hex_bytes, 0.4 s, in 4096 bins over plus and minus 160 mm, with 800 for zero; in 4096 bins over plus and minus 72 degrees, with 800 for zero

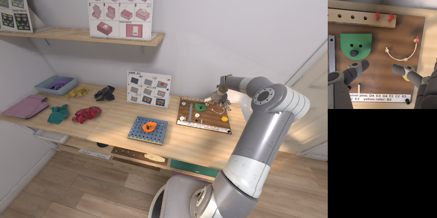R 427 658 669, 8 97 22, 98 -3 -20, 53, tips 0 -45 171, 30 125 157, 0 31 160, -30 121 160. Base. Camera 758, 0 72 69, 100 0 0

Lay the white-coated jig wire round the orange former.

99FACD88C80580B815C1980085F77F8008008008007B2801800800800800800800
